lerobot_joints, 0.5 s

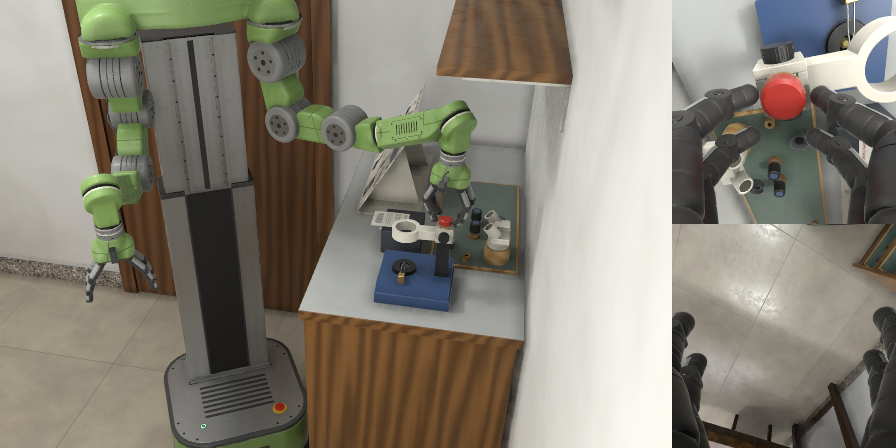R joints 14 -37 66 88 109 160 5, 372 -267 124, 0 0 -100, 0 100 0, 126, tips 18 -74 147, 18 74 147, -18 74 147, -18 -74 147. L joints 40 12 72 31 118 150 126, 465 518 222, 0 0 -100, -67 -74 0, 37, tips 19 27 147, 18 -27 147, -18 -26 146, -18 26 146. Torso joints 848. Base. Camera 1801 -172 1155, -80 24 -54, 30 95 -1
{"right_j1.pos": 13.6, "right_j2.pos": -36.9, "right_j3.pos": 65.5, "right_j4.pos": 88.5, "right_j5.pos": 109.1, "right_j6.pos": 160.3, "right_j7.pos": 5.5, "right_grip.pos": 100, "right_thumb_x.pos": 18.4, "right_thumb_y.pos": -73.8, "right_thumb_z.pos": 146.7, "right_index_x.pos": 18.4, "right_index_y.pos": 73.7, "right_index_z.pos": 146.7, "right_middle_x.pos": -18.4, "right_middle_y.pos": 73.7, "right_middle_z.pos": 146.7, "right_ring_x.pos": -18.4, "right_ring_y.pos": -73.6, "right_ring_z.pos": 146.7, "left_j1.pos": 39.9, "left_j2.pos": 11.6, "left_j3.pos": 71.5, "left_j4.pos": 30.6, "left_j5.pos": 118.1, "left_j6.pos": 150.2, "left_j7.pos": 126.3, "left_grip.pos": 29, "left_thumb_x.pos": 18.8, "left_thumb_y.pos": 26.6, "left_thumb_z.pos": 146.8, "left_index_x.pos": 18.4, "left_index_y.pos": -26.6, "left_index_z.pos": 146.6, "left_middle_x.pos": -18.4, "left_middle_y.pos": -26.4, "left_middle_z.pos": 146.4, "left_ring_x.pos": -18.4, "left_ring_y.pos": 26.3, "left_ring_z.pos": 146.3, "t1.pos": 847.5, "forward.pos": 0.0, "left.pos": 0.0, "turn_left.pos": 0.0}

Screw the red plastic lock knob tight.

{"right_j1.pos": 13.6, "right_j2.pos": -36.9, "right_j3.pos": 65.6, "right_j4.pos": 88.5, "right_j5.pos": 109.1, "right_j6.pos": 160.4, "right_j7.pos": 5.5, "right_grip.pos": 100, "right_thumb_x.pos": 18.4, "right_thumb_y.pos": -73.8, "right_thumb_z.pos": 146.7, "right_index_x.pos": 18.4, "right_index_y.pos": 73.6, "right_index_z.pos": 146.7, "right_middle_x.pos": -18.4, "right_middle_y.pos": 73.6, "right_middle_z.pos": 146.7, "right_ring_x.pos": -18.4, "right_ring_y.pos": -73.6, "right_ring_z.pos": 146.7, "left_j1.pos": 39.9, "left_j2.pos": 12.0, "left_j3.pos": 71.7, "left_j4.pos": 30.0, "left_j5.pos": 118.0, "left_j6.pos": 150.3, "left_j7.pos": 126.6, "left_grip.pos": 21, "left_thumb_x.pos": 18.8, "left_thumb_y.pos": 20.6, "left_thumb_z.pos": 146.8, "left_index_x.pos": 18.4, "left_index_y.pos": -21.6, "left_index_z.pos": 146.6, "left_middle_x.pos": -18.4, "left_middle_y.pos": -21.4, "left_middle_z.pos": 146.4, "left_ring_x.pos": -18.4, "left_ring_y.pos": 22.3, "left_ring_z.pos": 146.3, "t1.pos": 847.5, "forward.pos": 0.0, "left.pos": 0.0, "turn_left.pos": 0.0}
